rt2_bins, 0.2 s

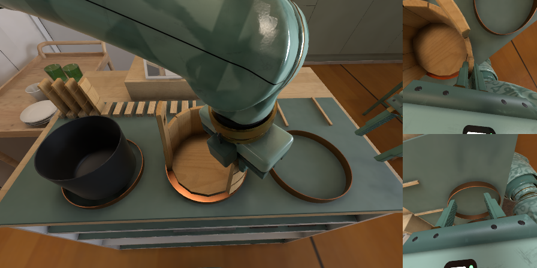R 408 -395 103, 0 33 -94, -100 0 0, 60. L 348 -77 148, 10 -19 -98, -79 -62 4, 9. Base. Camera 203 -3 411, 62 -2 -78, -3 -100 0

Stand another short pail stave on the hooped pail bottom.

0 128 128 128 128 128 128 116 128 128 125 128 128 128 255 128 128 128
